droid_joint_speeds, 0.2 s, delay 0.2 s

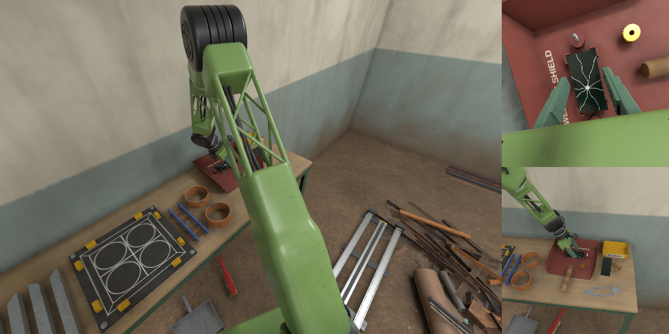R joints -7 43 108 -55 33 -59, 868 -10 849, 19 -43 -88, -92 -40 0, 58. Torso joints 591. Base. Camera 20 166 1523, 73 -26 -64, -34 -94 0

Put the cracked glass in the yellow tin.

[0.00, 0.00, 0.01, -0.01, -0.01, 0.01, 0.44, 0.000, 0.000, 0.000, 0.00]
